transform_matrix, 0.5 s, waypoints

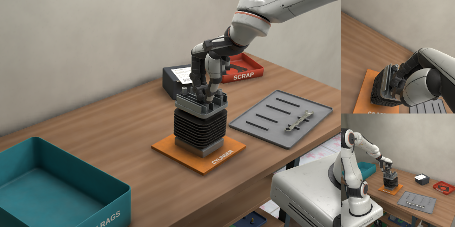R 453 202 207, 1 1 -100, 100 1 1, 1, tips 21 56 176, 34 77 178, 9 78 178, -14 59 81, -31 59 73. Base. Camera -661 964 904, 75 -44 -49, -49 -87 2
matrix: -0.015 1.000 0.006 0.453 1.000 0.015 0.006 0.202 0.006 0.006 -1.000 0.207; gripper: 0.001; thumb: 0.021 0.056 0.176; index: 0.034 0.077 0.178; middle: 0.009 0.078 0.178; ring: -0.014 0.059 0.081; little: -0.031 0.059 0.073
base: 0.000 0.000 0.000

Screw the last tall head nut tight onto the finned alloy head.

matrix: 0.713 0.701 0.002 0.454 0.701 -0.713 0.004 0.204 0.004 -0.001 -1.000 0.206; gripper: 0.000; thumb: 0.022 0.065 0.173; index: 0.033 0.072 0.176; middle: 0.008 0.073 0.176; ring: -0.014 0.061 0.079; little: -0.030 0.059 0.072
